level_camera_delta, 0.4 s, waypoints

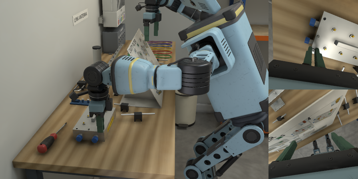R 85 334 1401, 0 100 0, 43 0 90, 110. L -124 534 856, 0 100 0, 7 0 100, 10. Base. Camera 1468, 0 41 91, 100 1 0

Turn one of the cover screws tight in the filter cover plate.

R500500500 L500500500500500500515 B500500500
